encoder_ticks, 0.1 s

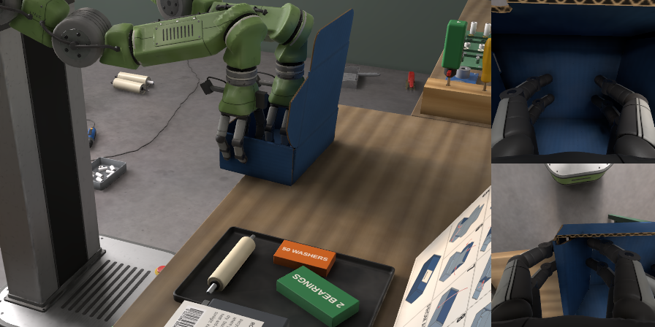R joints -16 -20 70 52 46 -127 -24, 466 -88 794, 0 0 -100, 9 100 0, 39, tips 18 -26 146, 18 29 146, -18 29 146, -18 -25 145. L joints -19 -2 58 40 39 -117 -37, 519 48 768, 1 0 -100, 9 100 0, 63, tips 19 40 146, 18 -40 147, -18 -39 147, -18 39 147. Torso joints 668. Base. Camera 933 -1233 1409, -33 82 -46, 93 38 1
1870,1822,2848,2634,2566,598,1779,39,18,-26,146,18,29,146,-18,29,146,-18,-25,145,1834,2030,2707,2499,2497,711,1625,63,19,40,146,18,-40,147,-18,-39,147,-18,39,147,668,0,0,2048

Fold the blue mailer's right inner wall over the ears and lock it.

1876,1823,2847,2633,2567,598,1773,25,18,-19,145,18,20,145,-18,18,144,-18,-15,144,1830,2036,2691,2493,2481,725,1626,72,19,40,146,18,-48,148,-18,-38,147,-18,41,147,667,0,0,2048
